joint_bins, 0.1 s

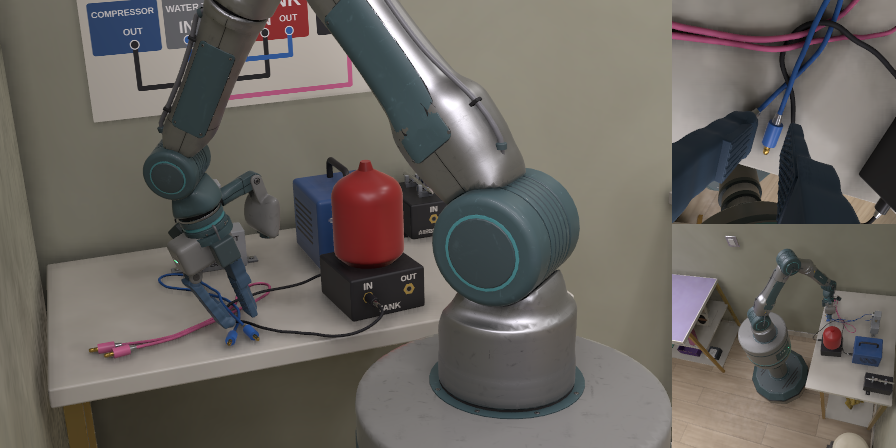R joints -59 32 116 -25 42 -136, 324 350 45, 18 -26 -95, 55 -77 32, 23. Torso joints 130. Base. Camera -913 107 606, 94 8 -33, 6 -100 -5

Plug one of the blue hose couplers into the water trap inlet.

127 126 134 126 124 133 58 128 128 128 128
